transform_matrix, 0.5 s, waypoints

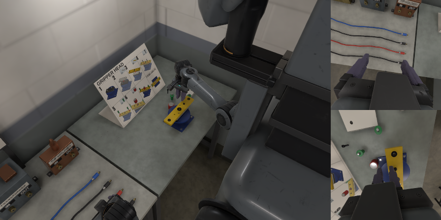R 539 -478 126, 0 0 -100, -100 -2 0, 21. L 399 237 255, 57 0 -82, 0 -100 0, 94. Base. Camera 57 343 1116, 38 -53 -76, -81 -58 0
right matrix: 0.016 -1.000 -0.001 0.539 -1.000 -0.016 -0.001 -0.478 0.001 0.001 -1.000 0.126; gripper: 0.021
left matrix: 0.824 -0.001 0.567 0.399 -0.002 -1.000 0.002 0.237 0.567 -0.003 -0.824 0.255; gripper: 0.094
base: 0.000 0.000 0.000

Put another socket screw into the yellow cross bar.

right matrix: 0.786 -0.619 -0.003 0.548 -0.619 -0.786 -0.002 -0.482 -0.001 0.003 -1.000 0.126
left matrix: 0.824 0.000 0.567 0.399 -0.002 -1.000 0.002 0.237 0.567 -0.003 -0.824 0.255
